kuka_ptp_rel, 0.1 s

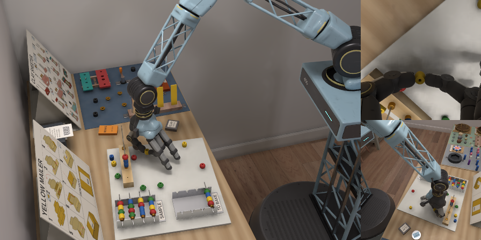R joints 19 57 23 94 -32 37 -121, 765 -30 35, -2 2 -100, -78 62 3, 14, tips 0 -21 158, 30 110 168, 0 16 160, -30 110 169. Torso joints 585. Camera 841 1237 1228, -12 -76 -63, -99 16 0

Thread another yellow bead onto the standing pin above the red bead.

PTP_REL {A1 0.57, A2 -1.71, A3 0.94, A4 0.28, A5 0.66, A6 1.58, A7 -0.40}
GRIP(0.1)
SET_index({index_x 0.0, index_y -1.7, index_z 0.9})
